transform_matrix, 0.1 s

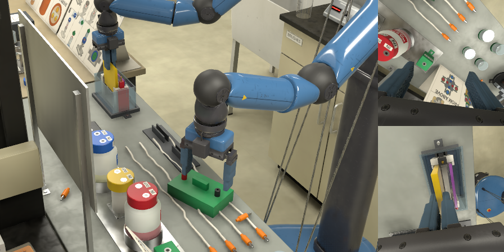R 557 -534 159, -2 -1 -100, -100 2 2, 9. L 678 252 270, 0 0 -100, -47 88 0, 94. Base. Camera 1275 1120 1085, -45 -71 -55, -86 52 3
right matrix: -0.020 -1.000 -0.019 0.557 -1.000 0.020 -0.013 -0.534 0.013 0.019 -1.000 0.159; gripper: 0.009
left matrix: -0.881 -0.474 0.000 0.678 -0.474 0.881 -0.001 0.252 0.000 -0.001 -1.000 0.270; gripper: 0.094
base: 0.000 0.000 0.000

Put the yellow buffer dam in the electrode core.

right matrix: -0.020 -1.000 0.004 0.556 -1.000 0.020 0.003 -0.535 -0.003 -0.004 -1.000 0.132; gripper: 0.000
left matrix: -0.881 -0.474 0.000 0.678 -0.474 0.881 -0.002 0.252 0.001 -0.001 -1.000 0.270
